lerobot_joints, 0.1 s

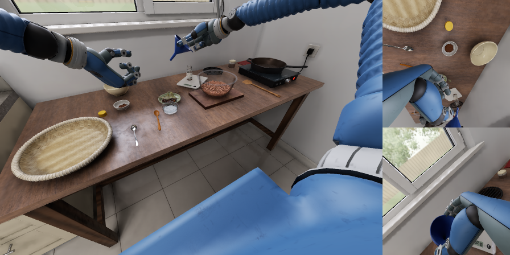R joints 145 48 20 84 -28 -11 56, 895 -451 284, 51 75 -42, 76 -62 -18, 102, tips 26 9 198, 42 138 200, 11 136 199, -19 69 91. L joints 135 9 37 90 38 -16 106, 816 -131 246, 58 -82 6, 10 14 99, 40, tips 26 -42 198, 42 -108 199, 12 -108 199, -18 -64 106. Torso joints 94. Camera 93 -45 445, 65 -37 -67, -49 -87 0
{"right_j1.pos": 145.1, "right_j2.pos": 47.9, "right_j3.pos": 20.1, "right_j4.pos": 84.4, "right_j5.pos": -28.1, "right_j6.pos": -11.2, "right_j7.pos": 56.2, "right_grip.pos": 67, "right_thumb_x.pos": 26.0, "right_thumb_y.pos": 9.0, "right_thumb_z.pos": 197.9, "right_index_x.pos": 42.2, "right_index_y.pos": 138.2, "right_index_z.pos": 199.5, "right_middle_x.pos": 10.9, "right_middle_y.pos": 136.0, "right_middle_z.pos": 199.4, "right_ring_x.pos": -18.5, "right_ring_y.pos": 68.6, "right_ring_z.pos": 90.6, "left_j1.pos": 135.0, "left_j2.pos": 9.5, "left_j3.pos": 36.9, "left_j4.pos": 90.2, "left_j5.pos": 38.2, "left_j6.pos": -15.6, "left_j7.pos": 106.3, "left_grip.pos": 26, "left_thumb_x.pos": 26.5, "left_thumb_y.pos": -41.8, "left_thumb_z.pos": 197.9, "left_index_x.pos": 41.9, "left_index_y.pos": -108.0, "left_index_z.pos": 199.4, "left_middle_x.pos": 11.6, "left_middle_y.pos": -107.9, "left_middle_z.pos": 199.1, "left_ring_x.pos": -18.3, "left_ring_y.pos": -64.4, "left_ring_z.pos": 106.1, "t1.pos": 94.0}

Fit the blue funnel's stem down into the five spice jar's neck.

{"right_j1.pos": 145.0, "right_j2.pos": 37.4, "right_j3.pos": 13.8, "right_j4.pos": 76.2, "right_j5.pos": -28.4, "right_j6.pos": -18.5, "right_j7.pos": 58.9, "right_grip.pos": 57, "right_thumb_x.pos": 26.8, "right_thumb_y.pos": 21.1, "right_thumb_z.pos": 198.1, "right_index_x.pos": 41.4, "right_index_y.pos": 131.0, "right_index_z.pos": 199.6, "right_middle_x.pos": 11.0, "right_middle_y.pos": 131.4, "right_middle_z.pos": 198.9, "right_ring_x.pos": -18.5, "right_ring_y.pos": 68.6, "right_ring_z.pos": 90.6, "left_j1.pos": 135.3, "left_j2.pos": 9.3, "left_j3.pos": 36.7, "left_j4.pos": 90.2, "left_j5.pos": 38.2, "left_j6.pos": -15.9, "left_j7.pos": 106.7, "left_grip.pos": 26, "left_thumb_x.pos": 26.3, "left_thumb_y.pos": -41.9, "left_thumb_z.pos": 197.5, "left_index_x.pos": 41.9, "left_index_y.pos": -108.1, "left_index_z.pos": 199.3, "left_middle_x.pos": 11.5, "left_middle_y.pos": -108.0, "left_middle_z.pos": 199.0, "left_ring_x.pos": -18.3, "left_ring_y.pos": -64.5, "left_ring_z.pos": 106.2, "t1.pos": 92.9}
